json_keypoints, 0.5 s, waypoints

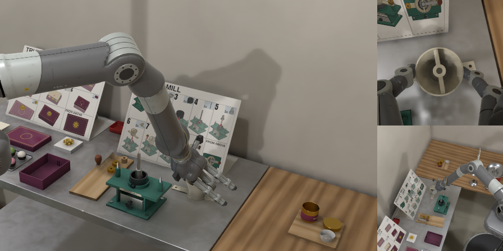R 799 -120 57, 55 4 -84, 8 -100 0, 75, tips 0 -53 176, 30 124 157, 0 46 178, -30 123 158. Base. Camera -401 -1051 1084, 68 56 -47, 66 -75 6
{"arm": {"points": [733.3, -124.4, 157.2, 795.3, -72.2, 56.7, 802.6, -166.9, 56.9], "thumb": [0.0, -52.6, 175.8], "index": [30.3, 124.3, 157.1], "middle": [0.0, 45.6, 178.3], "ring": [-30.3, 123.5, 158.2]}, "base": [0.0, 0.0, 0.000]}

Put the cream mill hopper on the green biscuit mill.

{"arm": {"points": [731.8, -123.8, 180.7, 794.4, -80.3, 80.3, 800.4, -157.5, 80.4], "thumb": [0.0, -41.7, 174.8], "index": [30.3, 112.2, 166.7], "middle": [0.0, 29.7, 175.3], "ring": [-30.3, 111.0, 168.3]}}
